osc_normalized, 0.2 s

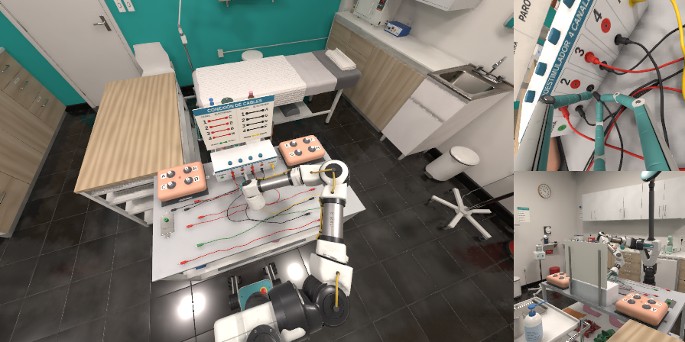R 688 -99 42, 78 2 -62, -62 -2 -78, 14, tips 0 -22 199, 8 5 201, -7 5 200. Base. Camera 149 -25 971, 53 -15 -84, -27 -96 0

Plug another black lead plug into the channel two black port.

[0.032, 0.005, -0.012, -0.006, -0.012, -0.001, 1.00, 0.000, 0.000, 0.000, 0.000, 0.000, 0.000, 0.000, 0.000, 0.000, 0.000, 0.000, 0.000]
